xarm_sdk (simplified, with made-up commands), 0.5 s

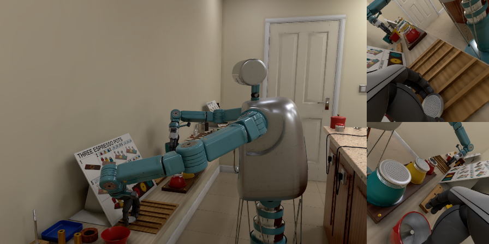R 564 -233 103, 0 0 -100, -13 99 0, 87, tips 15 -5 125, 24 98 126, 6 97 126. L 488 469 21, -1 -1 -100, -2 100 -1, 46, tips 15 -15 125, 24 -76 125, 6 -76 126. Base. Camera -18 1403 551, 30 -94 -16, -95 -31 0
right.set_servo_cartesian([564.1, -233.1, 103.5, -179.9, 0.2, -172.4])
right.set_gripper_position(773)
right.move_thumb(15.1, -4.5, 124.7)
right.move_index(24.2, 98.0, 125.9)
right.move_middle(6.3, 97.5, 125.5)
left.set_servo_cartesian([488.4, 469.1, 21.2, -179.4, -0.3, -178.9])
left.set_gripper_position(410)
left.move_thumb(15.3, -14.9, 124.5)
left.move_index(23.8, -76.1, 125.1)
left.move_middle(6.4, -76.4, 125.6)
base.move(0.0, 0.0, 0.0)

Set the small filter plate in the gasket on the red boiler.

right.move_thumb(15.2, -4.5, 124.7)
right.move_middle(6.3, 97.5, 125.4)
left.set_servo_cartesian([488.1, 464.0, 40.2, -179.4, -0.3, -178.9])
left.set_gripper_position(395)
left.move_thumb(15.3, -16.2, 124.4)
left.move_index(23.9, -76.1, 125.4)
left.move_middle(6.5, -75.6, 125.7)
base.move(-0.1, 0.0, 0.0)
